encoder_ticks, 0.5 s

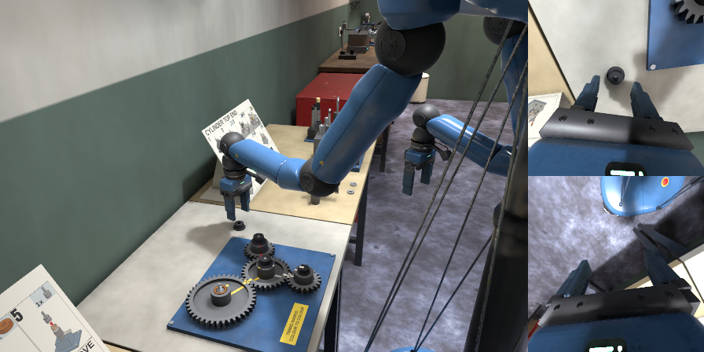R joints 0 -29 138 0 -109 0, 251 -215 108, 0 0 -100, 0 100 0, 94. L joints 3 24 72 0 -97 8, 582 245 61, -1 0 -100, -20 98 0, 56. Torso joints 756. Base. Camera -303 866 697, 70 -57 -43, -65 -76 -4
2044,1722,3613,2048,809,2052,94,2086,2327,2868,2048,947,2139,56,756,0,0,2048

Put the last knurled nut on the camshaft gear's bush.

2044,1722,3613,2048,809,2052,94,2086,2329,2831,2050,984,2294,56,756,0,0,2048
